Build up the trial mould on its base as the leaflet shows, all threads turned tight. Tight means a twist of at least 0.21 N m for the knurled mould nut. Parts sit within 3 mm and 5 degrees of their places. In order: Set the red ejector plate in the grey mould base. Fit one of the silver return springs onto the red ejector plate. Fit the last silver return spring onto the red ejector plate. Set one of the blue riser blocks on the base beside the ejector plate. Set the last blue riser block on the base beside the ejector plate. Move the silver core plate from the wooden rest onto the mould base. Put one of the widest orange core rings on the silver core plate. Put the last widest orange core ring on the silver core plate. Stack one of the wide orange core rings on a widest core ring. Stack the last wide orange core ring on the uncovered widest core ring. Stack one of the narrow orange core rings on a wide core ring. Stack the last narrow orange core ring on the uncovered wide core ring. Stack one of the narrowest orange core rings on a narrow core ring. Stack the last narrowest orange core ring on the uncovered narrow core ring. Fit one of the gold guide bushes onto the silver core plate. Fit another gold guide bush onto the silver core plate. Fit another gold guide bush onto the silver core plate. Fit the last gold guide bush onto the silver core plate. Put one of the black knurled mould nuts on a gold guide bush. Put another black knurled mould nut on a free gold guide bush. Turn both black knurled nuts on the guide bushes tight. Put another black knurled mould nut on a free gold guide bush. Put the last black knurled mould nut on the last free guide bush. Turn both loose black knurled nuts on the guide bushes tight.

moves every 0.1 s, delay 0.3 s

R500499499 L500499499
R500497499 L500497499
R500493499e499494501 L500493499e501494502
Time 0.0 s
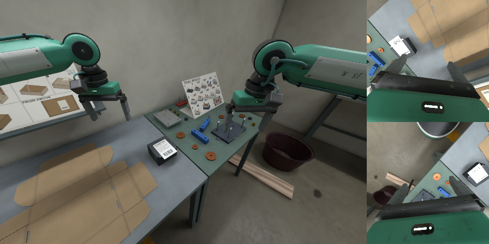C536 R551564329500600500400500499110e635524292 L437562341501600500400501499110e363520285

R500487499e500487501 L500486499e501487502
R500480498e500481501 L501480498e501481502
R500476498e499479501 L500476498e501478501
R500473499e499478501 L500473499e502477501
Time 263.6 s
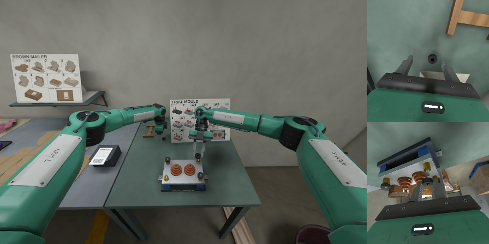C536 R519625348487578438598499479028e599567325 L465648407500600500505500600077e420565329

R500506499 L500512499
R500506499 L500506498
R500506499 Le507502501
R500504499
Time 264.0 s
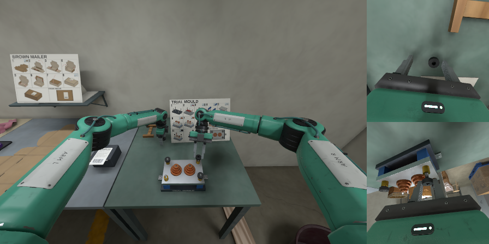C536 R520628348487578438598499479028e599568325 L466656407499600500508500600077e423570329

R500503499 L500498499
hold
hold
L499499499500500500460
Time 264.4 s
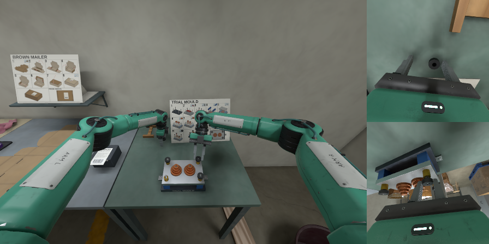C536 R520630348487578438598499479028e598569325 L466657407499600500508500600077e423570329

L500499499500500500460
L500499499500500500460
L500499499500500500460
L499499499500500500466
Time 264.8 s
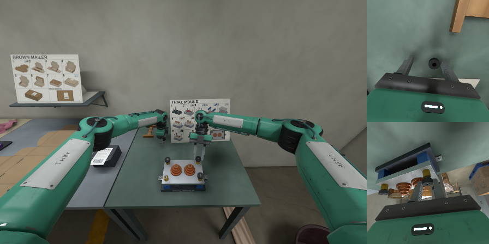C536 R520630349487578438598499479028e598569325 L466657407499600500508500600052e424570329

hold
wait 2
R499501498500500500514
hold
hold
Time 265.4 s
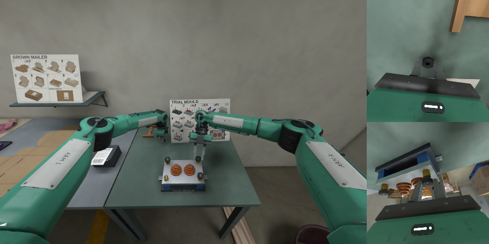C536 R520630349487578438598499479028e598569325 L466657407500600500508500600029e424570330

L500499498
R500499499503500499500
R500500499507500498500
R500500500511500498500
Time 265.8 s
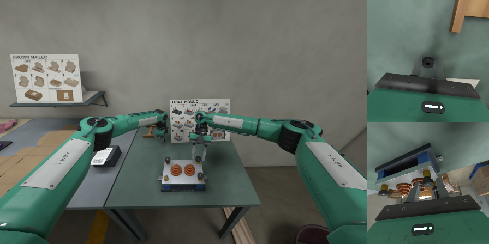C536 R519631348487577438598499479042e598570325 L466657407500600500508500600029e424570329

R500501500515500497500
R500501500517500497500
R500501500517500497500
R501500500517500496500
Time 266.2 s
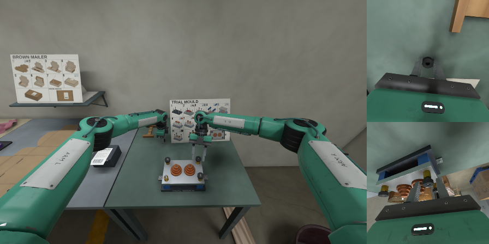C536 R520631348489585448598499478042e601566324 L466657407499600500508500600029e424570329

R500500500517500496500
R500500500516500496500
R500500500516500497500
R500499501516500497500e502488499
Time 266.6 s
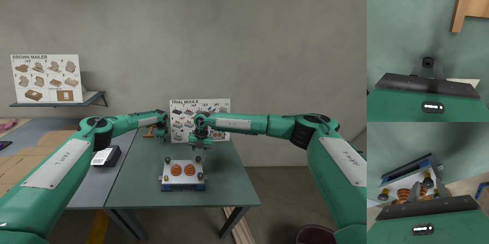C536 R520632349494596472598500478042e605560323 L466657407499600500508500600029e424570329

R500499500513500497500
R500499500509500498500
hold
hold
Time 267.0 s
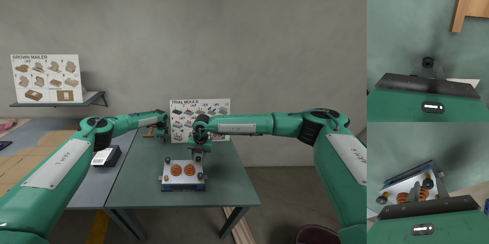C536 R520633349499600495598500478042e606556322 L466657407499600500508500600029e424570329

hold
R499499499500500500460
R499499499500500500460
R500499499500500500460
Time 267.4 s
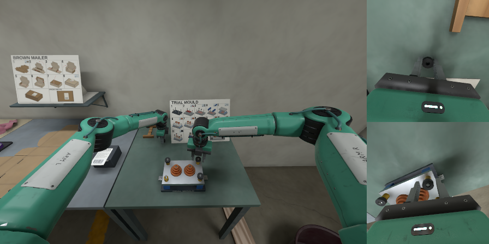C536 R520633350500600500598500478042e606555322 L466657407499600500508500600029e424570329

R499499499500500500490
R499499499500500500490
R499499499500500500490
hold
hold
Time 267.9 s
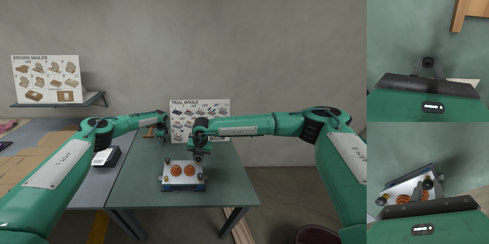C536 R520633349500600500598500478028e606555322 L466657407499600500508500600029e424570329

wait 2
L499492499
L500482498
L500467495501496499500
L501456489501490499500
Re497502501 L503456477500478500500e479467496
